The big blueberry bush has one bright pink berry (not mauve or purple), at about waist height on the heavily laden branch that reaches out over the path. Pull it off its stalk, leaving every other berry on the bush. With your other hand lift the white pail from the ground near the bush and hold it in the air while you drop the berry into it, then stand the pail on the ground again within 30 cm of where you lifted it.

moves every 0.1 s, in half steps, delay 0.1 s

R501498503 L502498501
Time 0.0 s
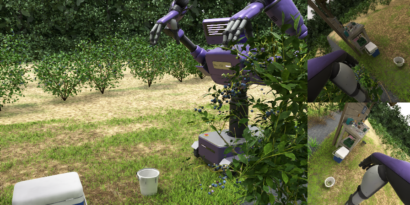C511 R524487793500600500408500461168t526482716i537682718m507683719r478684713l451681680e547453922 L623495660500600500592500539168t526519716i537318718m507317719r478316713l451319680e734511666

R504494501e486520485 L503492503
R506482502e478528476 L505482504e476492495
R508468502499500502500e476526469 L505468504499500502500e471486493
R505456504e478518468 L503458503e466476494
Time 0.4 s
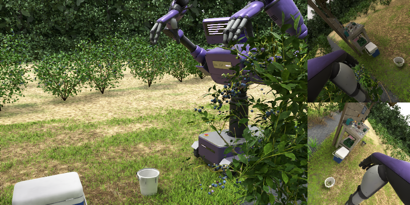C511 R525484793500600500408500461168t526482716i537682718m507683719r478684713l451681680e546454920 L623493660500600500592500539168t526519716i537318718m507317719r478316713l451319680e733510666

R506448502e483510466 L505448504e464464495
R504446501e490502465 L504444501e464458495
R502450501e493496469 L502448501e468458496
R502458501e495494475 L502456501e473460498
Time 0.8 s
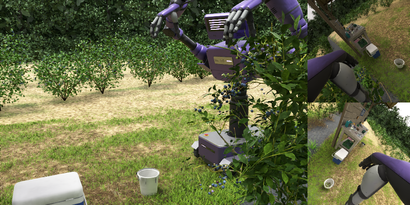C511 R525472793499600499408499461168t526482716i537682718m507683719r478684713l451681680e544453916 L624481661499600500592501539168t526519716i537318718m507317719r478316713l451319680e730504666

R502460501e496494478 L501460503498500499500e477462499
R502462501e496494480 L501460503e477464499
R502458501e498490480 L501454503e473462498
R504456501e498488480 L502454501e473460498
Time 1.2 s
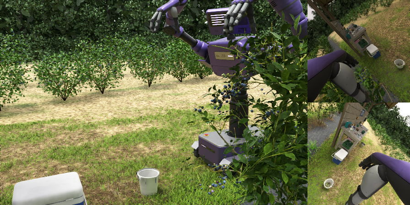C511 R525464793499600500408499461168t526482716i537682718m507683719r478684713l451681680e545449913 L624473661499600499592501539168t526519716i537318718m507317719r478316713l451319680e728496666

R504458501e498488480 L502456501e477460499
R502458501e498488480 L502458501e475462499
R500456500e501488477 L499454502e469462499
R500456500e501490477 L499456502e468464501
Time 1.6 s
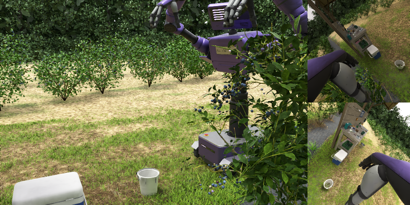C511 R525454793499600500408499461168t526482716i537682718m507683719r478684713l451681680e545443911 L624463660499600499592501539168t526519716i537318718m507317719r478316713l451319680e726488666

R502460501e499494477 L499458502e466466500
R502462501e499496477 L502460501e466468500
R500468500e498500474 L502466501501500498500e465472499
R500478500e495508475 L500476500e471478499
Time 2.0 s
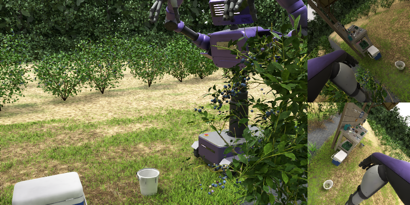C511 R525446793500600499408499461168t526481716i537682718m507683719r478684713l451681680e546439908 L623455660500600499592501539168t526519716i537318718m507317719r478316713l451319680e723480666

Re494520473 L498488499e473490498
R502502501503500499500 L500498500
hold
hold
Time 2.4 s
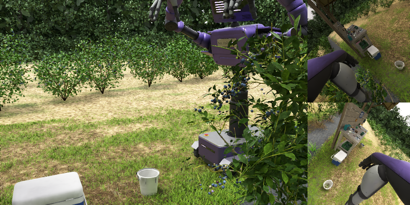C511 R524445793500600500408500461168t526481716i537682718m507683719r478684713l451681680e545440904 L623453660500600500592500539168t526519716i537318718m507317719r478316713l451319680e722477666

hold
R506492502 L503492505t500499500i500501500m500501500r500501500
L487490508497498497500t500491501i500509501m500509500r500509500l500506504e472480502
L468488515492496491500t500487501i500515501m500512500r500512500l500509505e463456505
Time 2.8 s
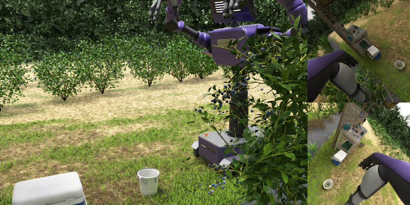C511 R524444793500600500408500461168t526481716i537682718m507683719r478684713l451681680e545440904 L622453660500600499592500539168t526517716i537319719m507318719r478317713l451320680e721477666

L449486524489494488500t500485501i500513500m500512500r500512500l500506503e443448507
L432488529485492489500t500487500i500511500m500512500r500512500l501504502e428452509
L417498533481492494500t500487500i500512500m500512500r500512500l501509504e436452511
L407510536477492499500t500488500i500512500m500512500r500512500l500512505e448454513
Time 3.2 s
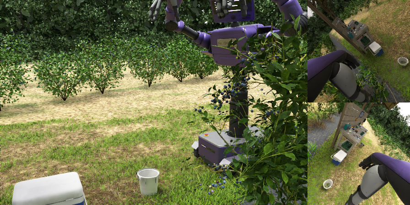C511 R524444793500600500408500461168t526481716i537682718m507683719r478684713l451681680e545440904 L611451664509599492589495545135t527498718i537338719m507335719r478335713l452331686e713467668

L405516537475492507500t500487500i500512500m500512500r500512500l500511504e453470510
L406520540476492511500t500489500i500512500m500512500r500512500l500511502e450488507
L408526539476494516500t500490500i500512500m500512500r500512500l500512501
L407530536478494518500t500490500i500512500m500512500r500512500l500512500
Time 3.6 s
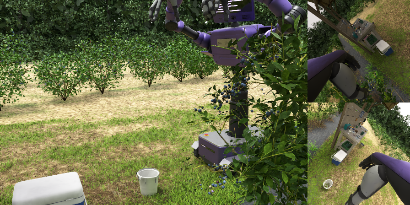C511 R524444793500600501408500461168t526481716i537682718m507683719r478684713l451681680e545440904 L590454671509597476586505551103t527482718i537355719m507352719r478351713l452348691e704459670

L407534538479496521500t500490500i500512500m500512500r500512500l500511500
L408534539479496521500t500491500i500512500m500512500r500512500l500511500
L410536539479496521500t500491500i500512500m500512500r500512500l500511500
L411536537479496521500t500491500i500512500m500512500r500512500l500511500e436518510
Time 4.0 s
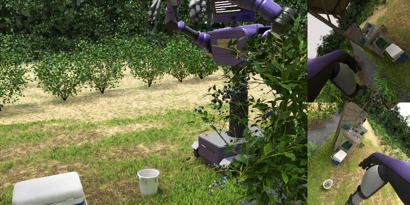C511 R524444793500600501408500461168t526481716i537682718m507683719r478684713l451681680e545440904 L569461677498592460581525553074t527470718i536371719m507368719r478367713l452364691e693460672

L409538537479496521500t500491500i500512500m500512500r500512500l500511500e434520511
L411538537480498523500t500490500i500512500m500512500r500512500l500511500e431522514
L408538539480498523500t500490500i500513500m500512500r500512500l500512500
L411538537481498521500t500490500i500512500m500512500r500512500l500512500
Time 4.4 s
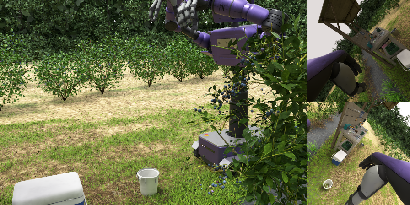C511 R524444793500600500408500461168t526481716i537682718m507683719r478684713l451681680e545440904 L549468684487583446573545552046t527458718i536387720m507384719r478383713l452379691e681462674

L408538539481498521500t500489500i500506500m500511500r500511500l500512500
L409538537481498521500t500489500i500504500m500505500r500505500l500506500
L409536537480498523500t500489500m500504500r500503500l500504500e412532535
L409534537481498521500t500496499i500504499m500503499e413532538
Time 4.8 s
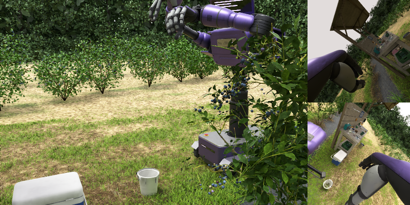C511 R524444793500600500408500461168t526481716i537682718m507683719r478684713l451681680e545440904 L529476691477573435563562547022t527444718i536397720m507396719r478395713l452392691e665467679

Re497510495 L416532535481500519500t499499500i500501500m500502500e417534539
L423526531484500518500t500495499i500502499m500501500e423546539
L440520525489500515500t501486497i500506498m500503499e435548534
L452516519492502512500t500499500i500499500m500499500
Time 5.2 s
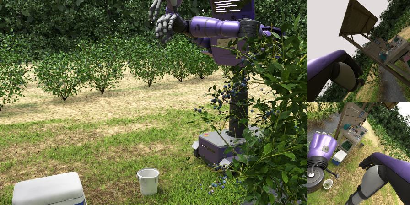C511 R524444793500600500408500461168t526481716i537682718m507683719r478684713l451681680e545439904 L512481696472562427554573541015t526440717i536399719m507398719r478396713l452393691e648472688

R504500501 L473510513
L492502504496502505500
hold
hold
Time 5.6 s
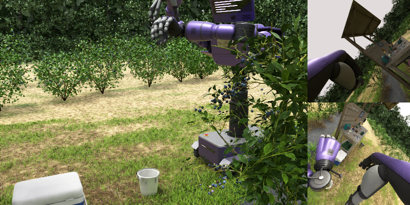C511 R524444793500600500408500461168t526481716i537682718m507683719r478684713l451681680e545440904 L505483699469557424549578538014t526438717i536398719m507397719r478396713l452393691e642475691

hold
hold
hold
L503496503
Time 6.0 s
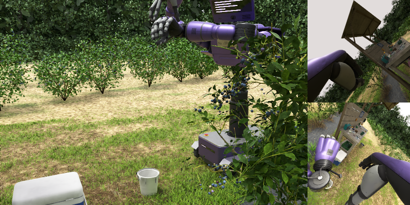C511 R524444793500600500408500461168t526481716i537682718m507683719r478684713l451681680e545440904 L505483698468557424550578538015t526439717i536398719m507397719r478396713l452393691e643476691

hold
hold
hold
L501498503e486532506
Le481556507
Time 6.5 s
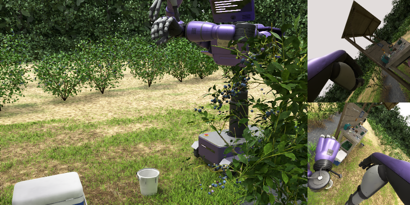C511 R524444793500600500408500461168t526481716i537682718m507683719r478684713l451681680e545440904 L505483699468557424550578538015t526439717i536398719m507397719r478396713l452393691e643476691

Le479574508
L502498501500500500500e477574512
Le479574514
Le481572515
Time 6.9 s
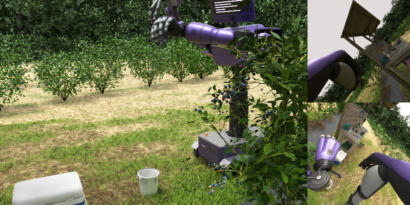C511 R524444793500600500408500461168t526481716i537682718m507683719r478684713l451681680e545440904 L505483699468558425551577539015t526439717i536398719m507397719r478396713l452393691e641487691

Le480576519
Le479576521
Le480574523
Le479572527
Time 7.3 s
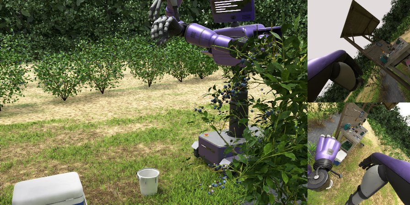C511 R524444793500600500408500461168t526481716i537682718m507683719r478684713l451681680e545440904 L505483699468559425551577539015t526439717i536398719m507397719r478396713l452393691e638500693

Le480572529
Le479572533
Le481572534
L501498503e480570538
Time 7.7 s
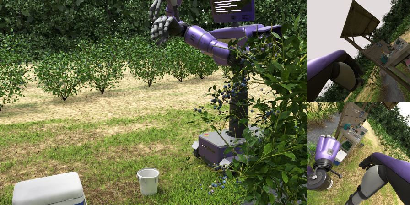C511 R524444793500600500408500461168t526481716i537682718m507683719r478684713l451681680e545440904 L505483699468559426551577539015t526439717i536398719m507397719r478396713l452393691e635514698

Le481570540
Le480568544
Le481566547
Le483566549
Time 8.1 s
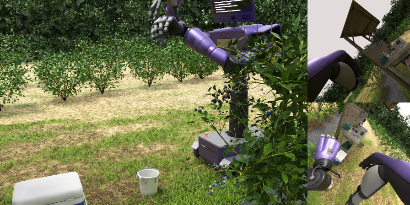C511 R524444793500600500408500461168t526481716i537682718m507683719r478684713l451681680e545440904 L505483699468559426551577539015t526439717i536398719m507397719r478396713l452393691e632526705

Le481564553
Le483562555
Le482560557
Le483558562
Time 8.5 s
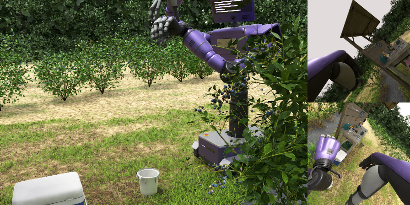C511 R524444793500600500408500461168t526481716i537682718m507683719r478684713l451681680e545440904 L505483699468559426551577539015t526439717i536398719m507397719r478396713l452393691e629539715

Le484556564
Le484552566
Le483550568
L501498504e484546571
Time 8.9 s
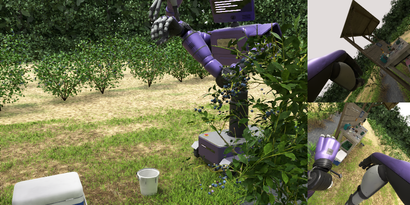C511 R524444793500600501408500461168t526481716i537682718m507683719r478684713l451681680e545440904 L505483699468559426551577539015t526439717i536398719m507397719r478396713l452393691e625549728

Le485542575
Le487536569
hold
Le499512516
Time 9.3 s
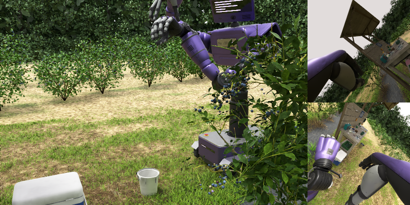C511 R524444793500600501408500461168t526481716i537682718m507683719r478684713l451681680e545439904 L505483699468559426551577539015t526439717i536398719m507397719r478396713l452393691e621557742

hold
L501496503
hold
hold
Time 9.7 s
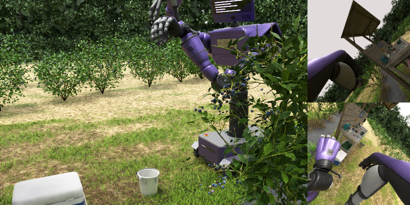C511 R524444793500600500408500461168t526481716i537682718m507683719r478684713l451681680e545440904 L505483699468558425550578538015t526439717i536398719m507397719r478396713l452393691e621558744

R502502501e495524488 L502502501e500508506
R502512501e493536483 L502510501e497522518
R502522501e492542487 L501522503e494534527
R500532500e490544491 L499530502e492544527
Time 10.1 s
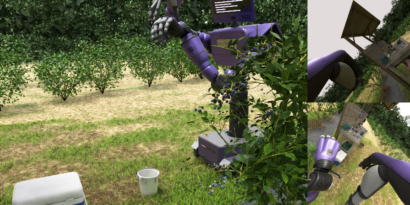C511 R524445793500600500408500461168t526481716i537682718m507683719r478684713l451681680e545442903 L505484699468558425550578538015t526439717i536398719m507397719r478396713l452393691e621560746

R500536500e490546493 L500536500e490552524
R502544501501500498500e489550495 L502544501e490558524
R502550501e486554498 L502552501e495564524
R502552501e484556497 L502552501e495562522
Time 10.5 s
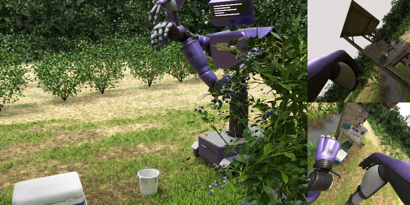C511 R524454792500600500408500461168t526481716i537682718m507683719r478684713l451681680e543450903 L505493699468558425550577539015t526439717i536398719m507397719r478396713l452393691e619571752

R504546501e486552498 L501546503e494558519
R504540501e489548496 L502540501e491552514
R502538501e489548495 L502540501e490550512
R502542501e487550494 L501542503e490550512
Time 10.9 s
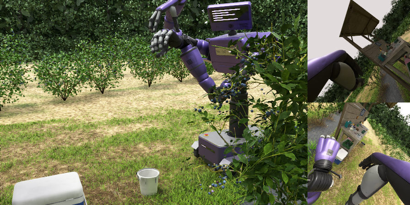C511 R523465792500600500408500461168t526481716i537682718m507683719r478684713l451681680e540459904 L505504699468558425550578538015t526439717i536398719m507397719r478396713l452393691e618583756

R502540501e487548494 L502540501500500500500e490548512
R504538501e489546495 L502534501e489546509
R504536501e489546496 L502536501e489548509
R502542501e487550496 L501542503e490552512
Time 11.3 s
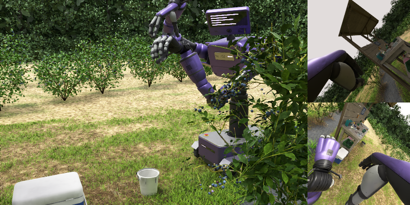C511 R523474792500600500408500461168t526481716i537682718m507683719r478684713l451681680e538467904 L504513698468558425550577538015t526439717i536398719m507397719r478396713l452393691e615594758

R500542500e487550496 L499542502e490554512
R502542501e485550495 L502540501e491552510
R504540501e485550495 L504540501e493552510
R504540501e485548495 L504538501e493550510
